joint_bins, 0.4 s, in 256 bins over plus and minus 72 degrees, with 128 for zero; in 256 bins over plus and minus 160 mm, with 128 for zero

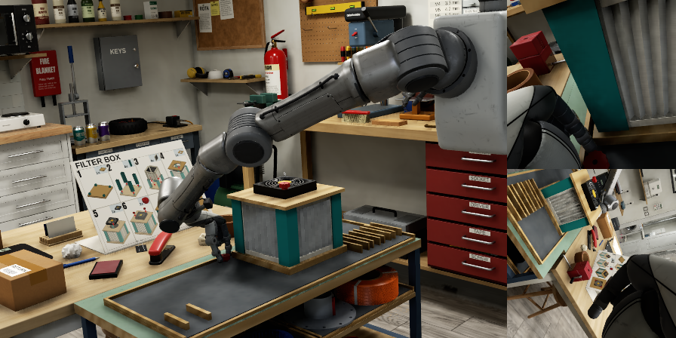R joints 19 68 6 94 104 -77 -87, 624 -522 341, 57 1 -82, 5 100 5, 25, tips 14 22 134, 16 80 135, 7 47 80, -11 43 71. L joints 62 37 -119 30 2 60 83, 687 270 30, -24 -12 -96, -41 91 -1, 17, tips 15 -27 134, 16 -74 135, 7 -47 81, -11 -43 71. Torso joints 800. Base. Camera -639 1319 617, 73 -65 -21, -67 -74 -7

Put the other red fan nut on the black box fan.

128 128 128 128 128 128 128 62 128 128 128 128 128 128 128 128 128 128 128 128 128 128 128 128 128 128 128 25 129 124 128 128 132 128 128 128 128 128 128 128 128 128 128 128
